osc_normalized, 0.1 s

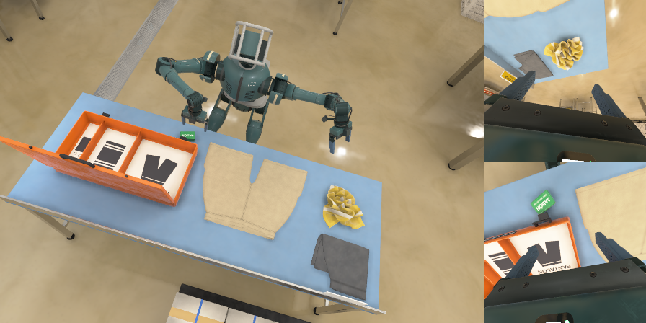R 465 -147 277, 0 0 -100, 0 100 0, 110. L 385 591 400, 26 38 -89, -82 57 0, 110. Base. Camera 1339 184 1599, -50 -2 -87, -28 95 14

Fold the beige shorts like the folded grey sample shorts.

[0.000, 0.000, 0.000, 0.000, 0.000, 0.000, -1.00, 0.000, 0.000, 0.000, 0.000, 0.000, 0.000, -1.00, 0.009, 0.095, 0.004]
